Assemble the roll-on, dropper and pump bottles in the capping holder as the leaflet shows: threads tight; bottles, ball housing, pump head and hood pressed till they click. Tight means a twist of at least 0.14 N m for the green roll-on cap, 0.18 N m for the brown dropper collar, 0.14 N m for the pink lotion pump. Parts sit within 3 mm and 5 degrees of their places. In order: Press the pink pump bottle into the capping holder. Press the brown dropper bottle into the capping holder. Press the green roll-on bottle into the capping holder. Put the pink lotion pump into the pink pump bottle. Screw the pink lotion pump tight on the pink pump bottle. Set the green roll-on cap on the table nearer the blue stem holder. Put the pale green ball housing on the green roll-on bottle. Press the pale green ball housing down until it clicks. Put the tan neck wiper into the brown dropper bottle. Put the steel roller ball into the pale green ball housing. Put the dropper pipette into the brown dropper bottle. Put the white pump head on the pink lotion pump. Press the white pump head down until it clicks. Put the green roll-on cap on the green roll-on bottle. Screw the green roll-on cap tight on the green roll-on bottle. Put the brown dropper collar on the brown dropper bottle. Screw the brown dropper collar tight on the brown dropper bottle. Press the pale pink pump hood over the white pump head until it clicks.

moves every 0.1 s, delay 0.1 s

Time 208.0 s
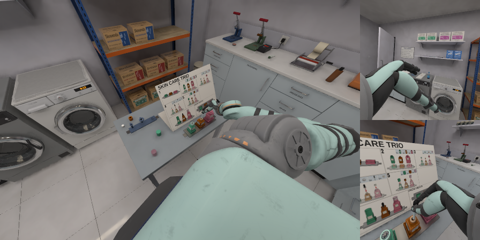C551 R536625370443580519531500595002t513528605i513549606m506537555e609574294 L372546194490546588591540489080t513510603i518411604m503411605e449572117 E451551

R498505500503500500500
R498507500
R499507501
R500508501
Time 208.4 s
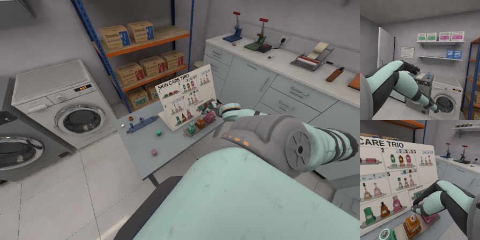C551 R536627370443580521531497595002t513528605i513549606m506537555e608577292 L372546194490546588591540489080t513510603i518411604m503411605e449572117 E451551

R499511501
R499513501
R499514501t502509498i502490496m500501499
R499513500
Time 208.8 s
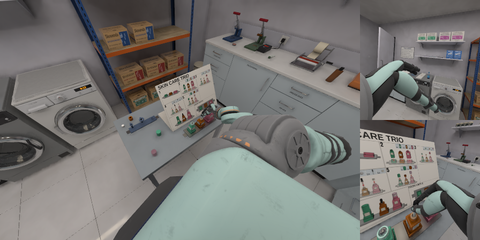C551 R536632370443580521531497595002t513528605i513549606m506537555e607581291 L372546194490546588591540489080t513510603i518411604m503411605e449572117 E451551

R499512500
R499509501
R500506501500500500500
R500503501
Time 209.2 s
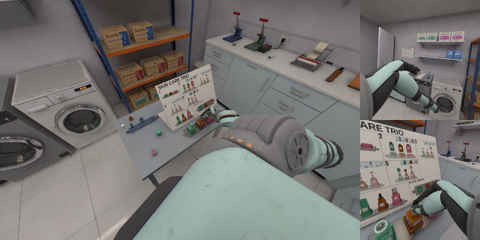C551 R536637370443580521531497595003t513527605i514548606m506538554e605585290 L372546194490546588591540489080t513510603i518411604m503411605e449572117 E451551

hold
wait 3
R498499501
R497499501
hold
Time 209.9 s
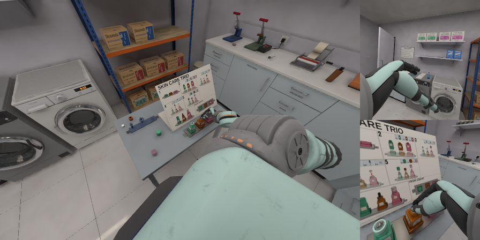C551 R536638370443579521531497595003t513528605i514548606m506538554e605585289 L372546194490546588591540489080t513510603i518411604m503411605e449572117 E451551

hold
hold
Rt500505499i500496499
Rt499500500i500499500
Rt500499500i500501500
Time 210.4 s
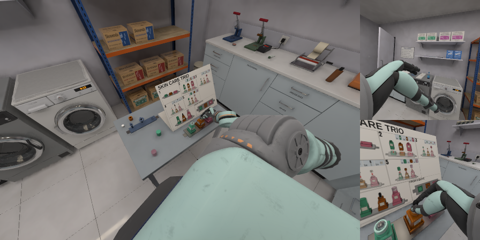C551 R535638370443579521531497595003t513527605i514548606m506538554e605586289 L372546194490546588591540489080t513510603i518411604m503411605e449572117 E451551

Rt500498500i500501500
Rt501498500i500502500
Rt501497500i500503500
Rt500495499i500506499m500500502
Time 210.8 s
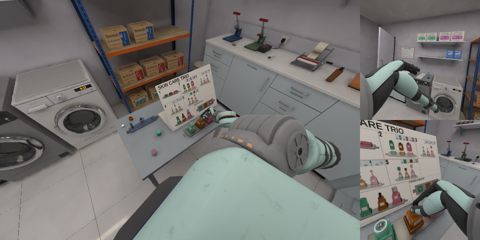C551 R535638370443579521531497595007t513525605i513551606m506538554e605586289 L372546194490546588591540489080t513510603i518411604m503411605e449572117 E451551

Rt499497499m500501503
Rt499499499m500499505
Ri499502500m500500504
hold
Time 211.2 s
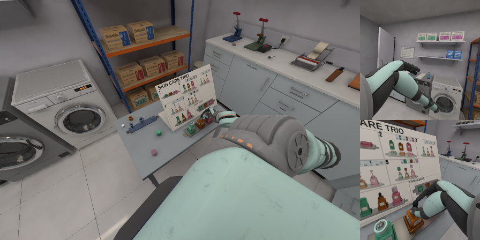C551 R535638370443579521531497595012t513522604i513556605m506537558e605586289 L372546194490546588591540489080t513510603i518411604m503411605e449572117 E451551

Rm500500502
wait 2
R499488501m500500501
R495479500t500497500i500503500m500500501e505488505
R480481495500499500500t500495500i500505500e499498508
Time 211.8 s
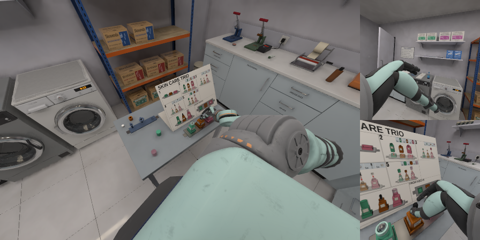C551 R535635370443579521531497595012t513522604i513557605m506537561e605584290 L372546194490546588591540489080t513510603i518411604m503411605e449572117 E451551

R463487490500498500500i500504500m500500501e491513511
R453493488500496500500
R449496487500493501500t500499500
R449498486499492501500
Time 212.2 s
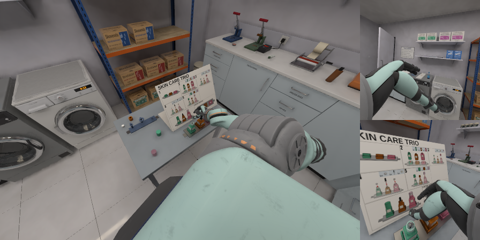C551 R519630365442579519527497596019t513518604i513561605m506537562e602589295 L372546194490546588591540489080t513510603i518411604m503411605e449572117 E451551

R449499486499492500500e476523521
R449499488499491500500e472522523
R449499490499491501500e469522522
R448499492500492501500e465522522
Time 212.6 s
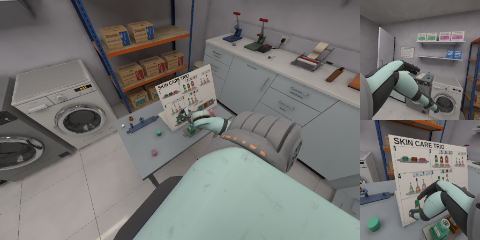C551 R497630359440579511515498599019t513517604i513561605m506537562e590600303 L372546194490546588591540489080t513510603i518411604m503411605e450572117 E451551

R447499496500492500500
R447499500499491500500
R447499504499491501500
R448499507499492501500e458506525
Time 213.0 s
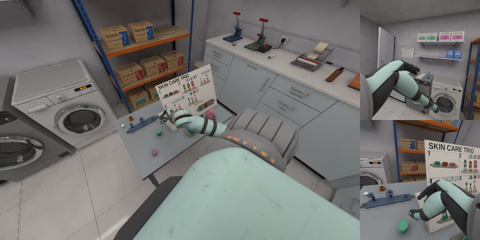C551 R473630357439579503502498600019t513517604i513561605m506537562e573609313 L372546194490546588591540489080t513510603i518411604m503411605e450572117 E451551

R449499510499492501500e457502526
R449499513499492500500e457499525
R449499514499492500500e456497523
R449498514500492501500e457493521
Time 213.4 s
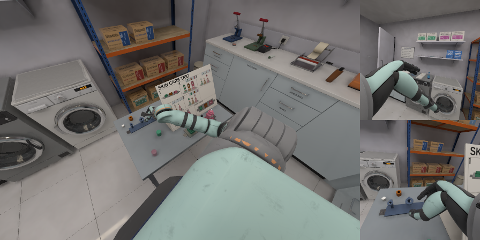C551 R450630360439579494490499599019t513517604i513561605m506537562e554611323 L372546194490546588591540489080t513510603i518411604m503411605e450572117 E451551

R450500514500492501500
R451503514499492501500
R452509514499492501500
R457521513499493501500
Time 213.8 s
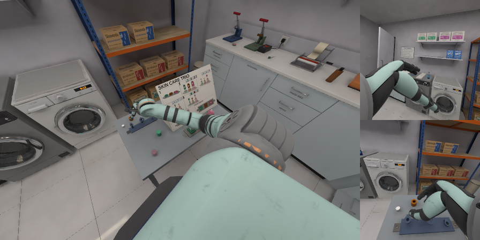C551 R428632365439578486477500597019t513517604i513561605m506537562e534607331 L372546194490546588591540489080t513510603i518411604m503411605e450572116 E451551

R465531510500493501500
R478535507500494501500
R490535505500496500500
R497529503500498500500
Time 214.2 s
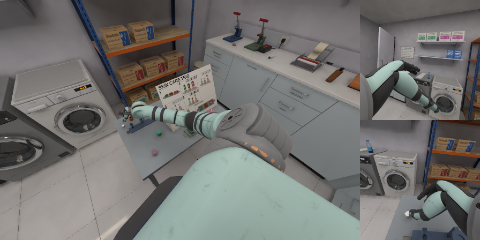C551 R414645368441578480467500595019t513517604i513561605m506537562e519604332 L372546194491546588591540489080t513510603i518411604m503411605e450572116 E451551

R501520502
R502511501
hold
hold
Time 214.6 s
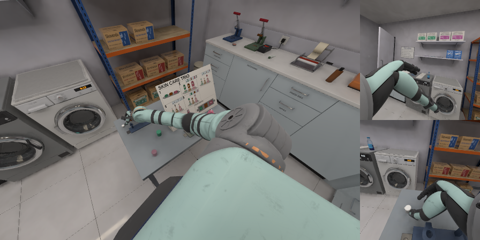C551 R413653369441578479466500594019t513517604i513561605m506537562e515604331 L372546194491546588591540489080t513510603i518411604m503411605e450572116 E451551

hold
hold
hold
R503498500
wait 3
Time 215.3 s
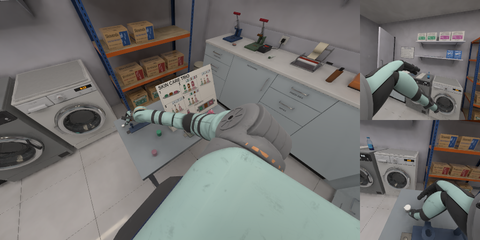C551 R414653369441578479467500594019t513517604i513561605m506537562e515604331 L372546194491546588591540489080t513510603i518411604m503411605e450572116 E451551

R497504498
R493510497t500503500i500497500
R492511497i500498500
R492510497t500504499i500496499m500499499
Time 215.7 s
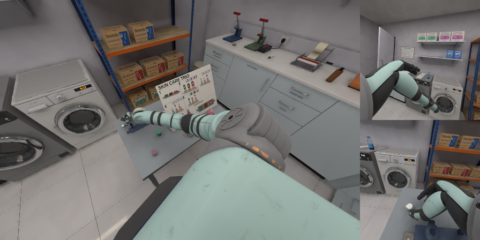C551 R412656368441578479466500594018t513518604i513561605m506537562e513604329 L372546194491546588591540489080t513510603i518411604m503411605e450572116 E451551

R494509497t500500501i500499500m500499501
R495506498t500503500i500496500m500499500
R498502499t500500501i500500501m499500501
Rt500504499i500497499
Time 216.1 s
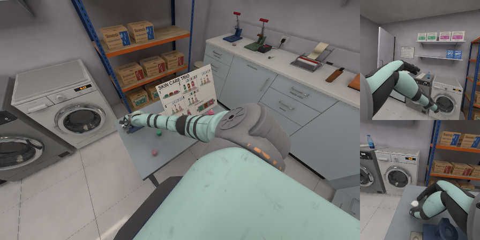C551 R409660367441578479467500594014t513520605i513558605m506536562e508604327 L372546194491546588591540489080t513510603i518411604m503411605e450572117 E451551

Rt500501500i500501500
Rt500503500i500497500
Rt500504500i500497500
Ri500496500
Rt500505500i500495500
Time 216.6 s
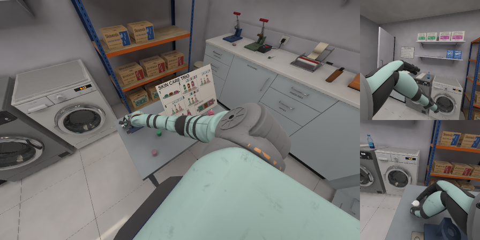C551 R408660367441578479467500594009t513524605i513555605m505536562e507604327 L372546194491546588591540489080t513510603i518411604m503411605e450572116 E451551

Rt500504500
Rt500501500i500499500
Rt500503499i501497499m500500498
hold
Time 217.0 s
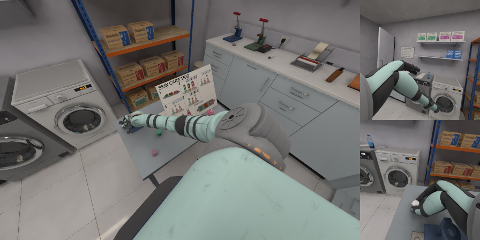C551 R408660367441578479467500594006t513526605i513553606m505536562e507604327 L372546194491546588591540489080t513510603i518411604m503411605e450572117 E451551

Rt500506499i501494499m500500497
Rm501500497
Rt500506499
R501497501m500500498
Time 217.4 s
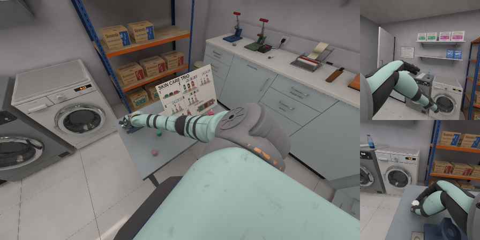C551 R409660367441578479467500594005t513527605i513552606m505537559e507604327 L372546194491546588591540489080t513510603i518411604m503411605e450572116 E451551

R501491501
R501483500e508498507
R501473500
R503465500500502501500
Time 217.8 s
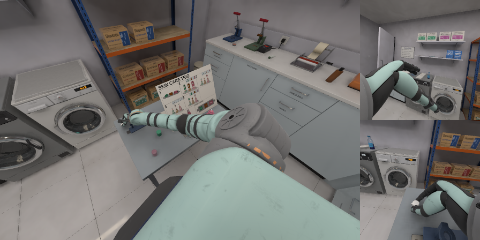C551 R409655367441578479467500594005t513527605i513552606m505537558e509603328 L372546194491546588591540489080t513510603i518411604m503411605e450572116 E451551

R508457499500504501500
R514453498500506500500
R525457498500507500500
R536465496499508500500e532507502
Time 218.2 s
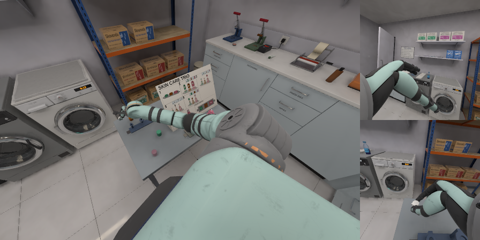C551 R413637366440578484473500596005t513527605i513552606m505537558e516604331 L372546194491546588591540489080t513510603i518411604m503411605e450572116 E451551

R544476495499508500500
R549487495500508500500
R552494495500508500500
R553498494500508500500
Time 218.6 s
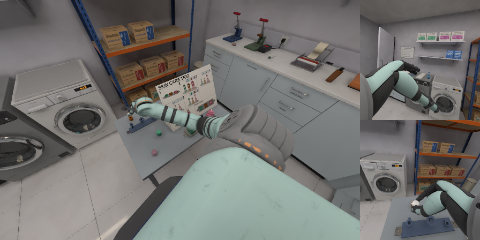C551 R432628365438578491486500599005t513527605i513552606m505537558e532609329 L372546194491546588591540489080t513510603i518411604m503411605e450572116 E451551

R553500494500508500500e544507485
R552501495500509500500e544504484
R552501495499509500500e542502481
R552500495499508500500e542499479
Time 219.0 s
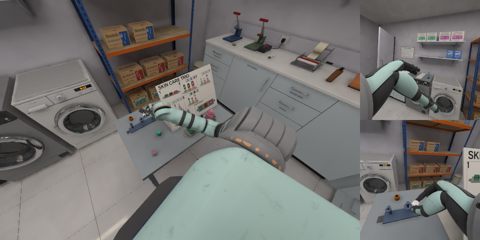C551 R455628363437578499498500600005t513527605i513552606m505537558e551612323 L372546194491546588591540489080t513510603i518411604m503411605e450572117 E451551

R552501495500508500500t502505498e543496478
R552501497500509500500e542494477
R552501499500509500500e541491477
R552501502500508499500
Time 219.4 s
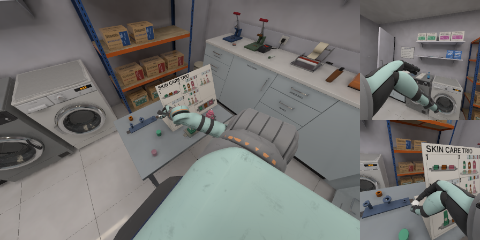C551 R477628361437577507511500599005t514527604i513552606m505537558e569610314 L372546194491546588591540489080t513510603i518411604m503411605e450572117 E451551

R551501505499508499500
R551500508499509500500
R550500511500509500500e532479479
R550500514500509499500e529477482
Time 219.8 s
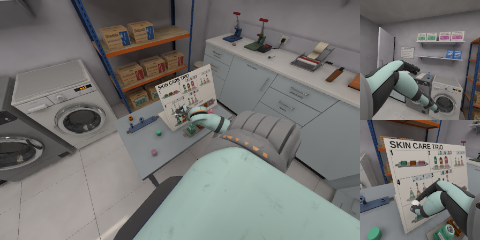C551 R500628364439578514523501597005t514527604i513552606m505537558e586604304 L372546194491546588591540489080t513510603i518411604m503411605e450572117 E451551

R549500516500509499500e525479483
R548500517500508500500e522480484
R547500517500508500500e519480485
R547500518500509499500t499505499e516482486
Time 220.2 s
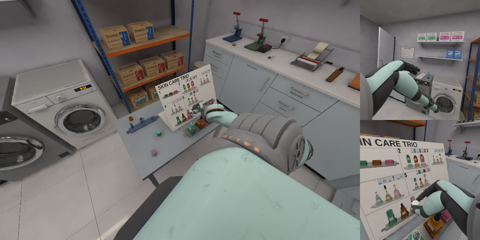C551 R521628371441578521535501594005t514527604i513552606m505537558e598594297 L372546194491546588591540489080t513510603i518411604m503411605e449572117 E451551

R548500518501509499500e515481488
R547501517500507500500e513482489
R541501515500505500500e510484492
R533502513500504500500e508486495
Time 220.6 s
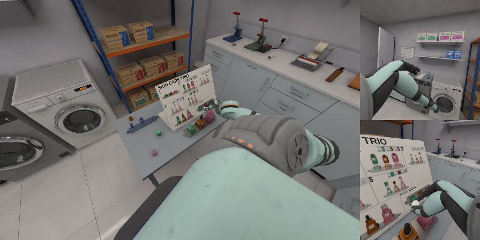C551 R542629378444578528545501589005t513527604i513552606m505537558e605585292 L372546194491546588591540489080t513510603i518411604m503411605e449572117 E451551

R523505509
R514507506500501499500
R506505503
hold
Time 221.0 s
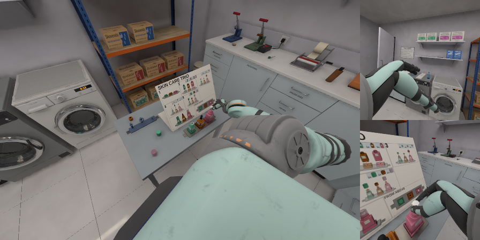C551 R552631382445578529548501588005t513527604i513552606m505537558e607581290 L372546194490546588591540489080t513510603i518411604m503411605e449572117 E451551

hold
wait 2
R499500501
R498500502
R497500501
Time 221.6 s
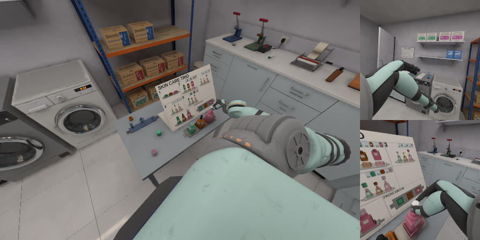C551 R552631382445578530548500588005t513527604i513552606m505537558e607581290 L372546194490546588591540489080t513510603i518411604m503411605e449572117 E451551

R498499501
hold
hold
R499501500
